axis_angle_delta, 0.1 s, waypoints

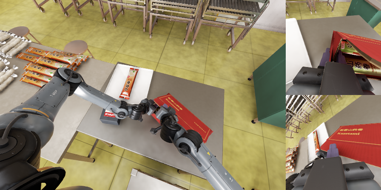R 505 161 1040, 61 50 -62, 29 -86 -41, 0. L 555 243 905, 83 -8 -56, -9 -100 1, 26. Base. Head 43 60. Camera 209 46 1668, 37 35 -86, 68 -73 0

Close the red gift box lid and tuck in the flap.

right position: -0.1 0.0 0.0; rotation: -0.06 0.05 -1.00 0.5; gripper: 0.0
left position: -1.4 0.1 1.0; rotation: -0.12 0.94 -0.33 0.7
base: 0.0 0.0 0.0
head: -0.3 0.0
